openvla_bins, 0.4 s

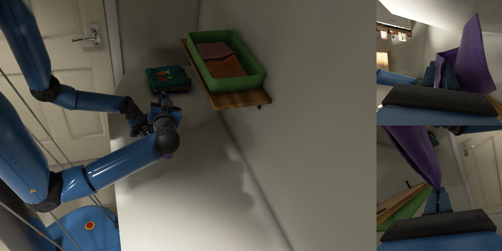R -82 -86 940, -10 -57 81, -96 -16 -23, 9. L -130 59 1086, 60 64 -48, 79 -38 48, 23. Base. Camera 1759, 7 -71 -70

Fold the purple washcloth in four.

128 128 128 128 128 128 14 139 139 120 123 133 124 62 128 128 128
